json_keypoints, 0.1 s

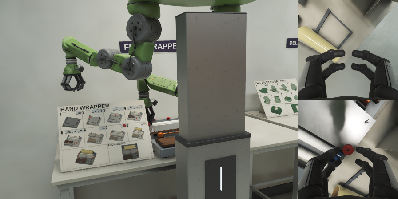R 364 128 114, -1 -1 -100, -56 83 0, 39, tips 19 -28 146, 18 27 147, -18 27 147, -18 -27 147. L 497 493 311, 0 0 -100, -57 82 0, 14, tips 18 15 131, 18 -15 131, -18 -15 130, -18 15 131. Base. Camera -934 522 462, 94 -31 -15, -32 -95 -4
{"right": {"points": [364.8, 129.0, 233.6, 380.5, 103.8, 113.6, 347.5, 152.8, 113.6], "thumb": [18.7, -27.7, 146.5], "index": [18.4, 27.4, 146.9], "middle": [-18.4, 27.1, 146.7], "ring": [-18.4, -27.2, 146.7]}, "left": {"points": [497.5, 492.6, 431.0, 487.7, 506.6, 311.1, 506.8, 478.9, 311.0], "thumb": [18.4, 15.0, 130.5], "index": [18.4, -14.7, 130.5], "middle": [-18.4, -14.6, 130.4], "ring": [-18.4, 15.2, 130.6]}, "base": [0.0, 0.0, 0.000]}

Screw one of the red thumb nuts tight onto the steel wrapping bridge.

{"right": {"points": [358.1, 134.9, 233.6, 383.3, 119.6, 113.6, 331.8, 148.1, 113.6], "thumb": [18.7, -28.3, 146.8], "index": [18.4, 27.3, 147.0], "middle": [-18.4, 27.0, 146.4], "ring": [-18.4, -27.0, 146.3]}, "left": {"points": [497.7, 492.6, 430.9, 487.9, 506.7, 310.9, 507.0, 478.9, 310.8], "thumb": [18.4, 15.3, 130.5], "index": [18.4, -14.5, 130.4], "middle": [-18.4, -14.7, 130.3], "ring": [-18.4, 15.3, 130.5]}, "base": [0.1, 0.0, 0.000]}
